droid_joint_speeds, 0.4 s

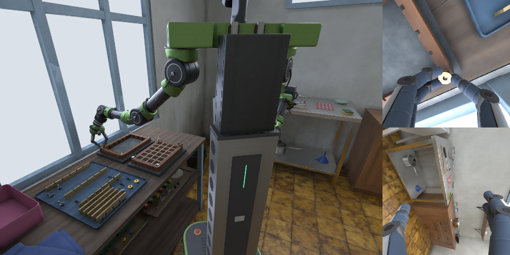R joints 48 2 131 0 -99 0, 432 -608 307, 65 -71 -28, 19 -21 96, 126, tips 0 -75 146, 12 74 147, -12 74 147. L joints 49 42 48 -34 -72 -115, 466 749 81, 0 -4 -100, -32 95 -4, 12, tips 0 15 145, 12 -14 147, -12 -14 146. Torso joints 620. Base. Camera -791 317 721, 91 -14 -40, -15 -99 -1

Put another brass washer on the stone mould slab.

[0.00, 0.00, 0.00, 0.00, 0.00, 0.00, 0.00, 0.000, 0.000, 0.000, 0.000, 0.000, 0.000, 0.000, 0.000, 0.000, 0.00, 0.01, -0.06, -0.01, 0.04, 0.02, 1.00, 0.000, 0.000, 0.000, 0.000, 0.000, 0.000, 0.000, 0.000, 0.000, 0.000, 0.000, 0.000, 0.000]
